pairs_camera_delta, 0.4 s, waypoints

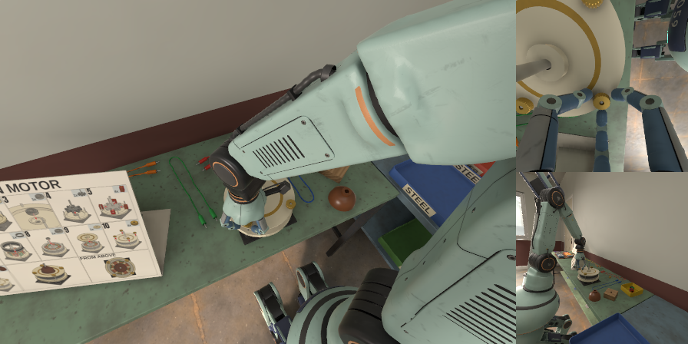R -27 124 548, 0 57 82, -18 81 -57, 33, tips 0 -25 146, 21 12 146, -22 12 146. Base. Head -25 55. Camera 623, 0 -57 -82

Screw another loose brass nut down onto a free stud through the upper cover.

position x=+0 y=+0 z=+0 rotation rx=+0.0 ry=+1.2 rz=+1.7 grip=-14 thumb thumb_x=+0 thumb_y=+7 thumb_z=+0 index index_x=-7 index_y=-3 index_z=+0 middle middle_x=+7 middle_y=-3 middle_z=+0 | base forward=+0 left=+0 turn_left=+0.0 | head pan=-0.2 tilt=-0.1
